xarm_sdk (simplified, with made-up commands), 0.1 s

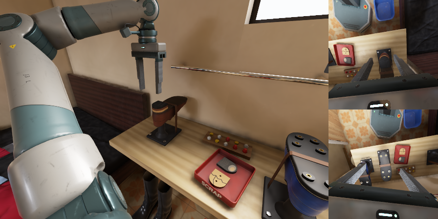R 521 33 1171, 0 0 -100, 0 100 0, 128. L 370 535 1047, 1 0 -100, -30 95 0, 78. Base. Head 54 26. Camera 107 76 1210, 53 73 -44, 81 -59 0
right.set_servo_cartesian([521.1, 32.9, 1170.6, -179.9, -0.2, 180.0])
right.set_gripper_position(850)
left.set_servo_cartesian([370.1, 535.3, 1046.8, 180.0, 0.4, -162.5])
left.set_gripper_position(518)
base.move(0.0, 0.0, 0.0)
head.move(53.9, 26.1)

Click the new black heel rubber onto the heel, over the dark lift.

right.set_servo_cartesian([521.3, 33.2, 1170.5, -179.8, -0.1, 180.0])
left.set_servo_cartesian([341.6, 526.7, 1057.8, 180.0, 0.0, -162.5])
